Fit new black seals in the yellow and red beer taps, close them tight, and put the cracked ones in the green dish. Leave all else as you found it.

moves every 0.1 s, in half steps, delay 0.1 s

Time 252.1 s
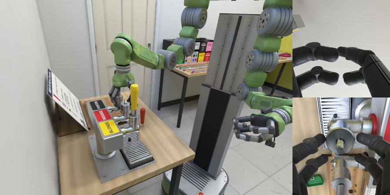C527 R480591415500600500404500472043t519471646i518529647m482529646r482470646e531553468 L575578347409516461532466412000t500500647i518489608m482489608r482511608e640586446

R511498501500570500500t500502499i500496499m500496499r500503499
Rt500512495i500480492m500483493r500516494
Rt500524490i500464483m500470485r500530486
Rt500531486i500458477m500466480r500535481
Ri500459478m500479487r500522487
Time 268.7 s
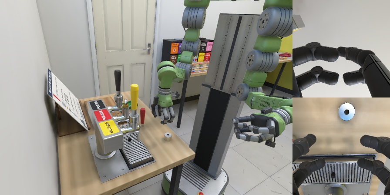C527 R525617424500600500546499411060t519457645i518533634m482531632r482468633e560574491 L575578347409516461532466412000t500500647i518489608m482489608r482511608e640586446

R476466502t500511487i500497498m500497499r500503499
R473466502t500510490i500497499m500497499r500504499
R476466502t500508495i500498500m500497500r500504500
R476464502t500504501i500497499m500497499r500503499
R477464501t500502502i500487495m500488495r500512495
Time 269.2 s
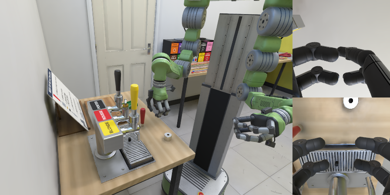C527 R518609424500600500546500411038t519472631i518526630m482526630r482474630e556569488 L575578347409516461532466412000t500500647i518489608m482489608r482511608e640586446

R476464499t500497499i500500501m500500501r500500501e487466487 Le502500499
R476464499t500502498i500502501m500502501r500499501e488460489 Le502500499
R479464499i500506502m500506502r500495502e490460491 Le502500499
R480464498e488464489 Le499500498
R477464498e488462489 Le502500499
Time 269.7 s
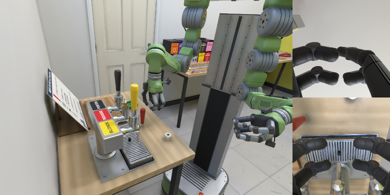C527 R512600424500600500546500411034t519474631i518524630m482525630r482476630e553561485 L575578347409516461532466412000t500500647i518489608m482489608r482511608e640586446

R476464496e487462487 Le502500499
R478464495e487462487 Le502500499
R479464494e487462487 Le499500498
R476464494e484466484
R476466494e483466486 Le500498500
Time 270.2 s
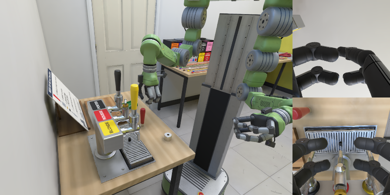C527 R506591422500600500546500411035t519475631i518525630m482526630r482475630e550551482 L575579347409516461532466412000t500500647i518489608m482489608r482511608e640586446

R475468492e482464484 Le500502500
R474470491e479468481
R471470487e478470480 Le500500500
R470472489
R464474485
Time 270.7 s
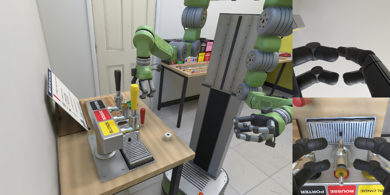C527 R499583419500600500546500411035t519475631i518525630m482526630r482475630e545543478 L575578347409516461532466412000t500500647i518489608m482489608r482511608e640585446

R454474479
R439478470
R422482463
R422498463
R440520472
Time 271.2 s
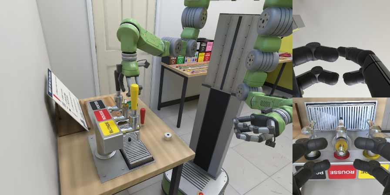C527 R484578411501600500546500411035t519475631i518525630m482526630r482475630e534535469 L575578347409516461532466412000t500500647i518489608m482489608r482511608e640586446

R467534486
R489532496
R501522502
hold
R503502503
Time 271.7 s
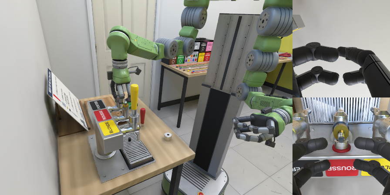C527 R477585408500600500546500411035t519475631i518525630m482526630r482475630e528537464 L575578347409516461532466412000t500500647i518489608m482489608r482511608e640585446

hold
hold
hold
R503508503
R503520503
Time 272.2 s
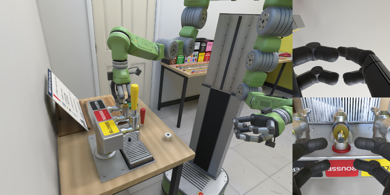C527 R477585408500600500546500411035t519475631i518525630m482526630r482475630e528537464 L575579347409516461532466412000t500500647i518489608m482489608r482511608e640586446

R503526503
R501526502
R501524502
R501518502
R501510502
